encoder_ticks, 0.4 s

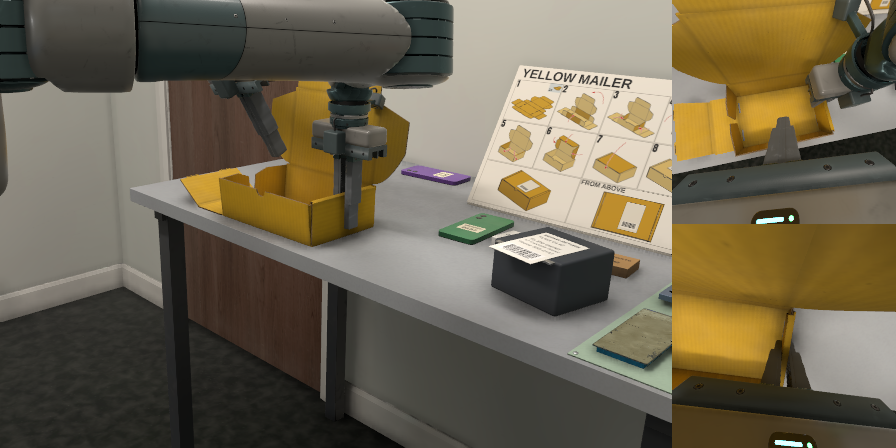R joints 88 24 -99 84 -91 79 -121, 672 -113 28, 0 0 -100, 2 -100 0, 9. L joints 117 16 -123 115 -106 51 -76, 616 5 142, 42 -15 -89, -5 -99 15, 0. Torso joints 654. Base. Camera -174 -915 403, 68 66 -31, 70 -71 2
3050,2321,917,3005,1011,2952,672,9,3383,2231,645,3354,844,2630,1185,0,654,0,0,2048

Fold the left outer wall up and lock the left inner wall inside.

3048,2320,916,3003,1010,2950,671,0,3327,2376,657,3161,1212,2701,698,0,654,0,0,2048
